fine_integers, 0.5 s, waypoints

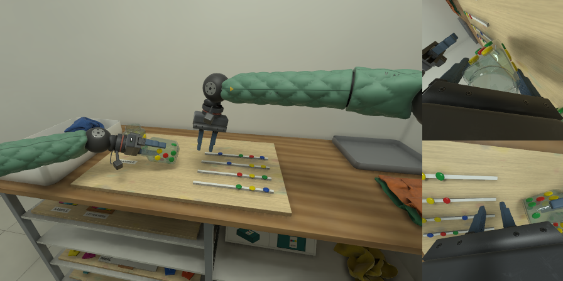R 706 237 940, -10 16 -98, -39 90 19, 31. L 699 425 900, 55 -76 -34, 43 61 -67, 100. Camera 148 35 1264, 85 27 -45, 31 -95 0
70562,23713,94027,6307,-30017,-2775,3127,69879,42454,90005,1592,20953,-11155,9976

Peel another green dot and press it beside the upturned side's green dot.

67376,12055,89511,3405,-31019,-431,3127,69865,42455,90062,1587,20924,-11177,8974
